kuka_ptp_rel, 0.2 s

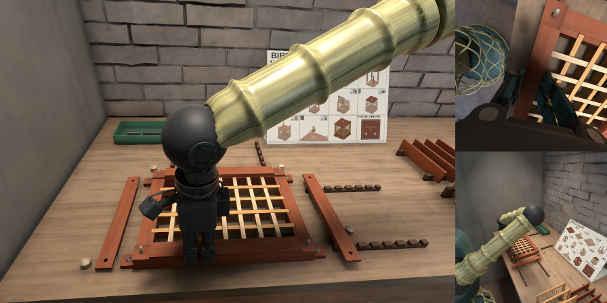R joints 126 14 70 123 -64 -65 14, 472 127 46, 0 0 -100, 99 -13 0, 34. Torso joints 408. Camera 190 154 450, 80 -20 -57, -21 -98 4

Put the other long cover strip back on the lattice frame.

GRIP(44.4)
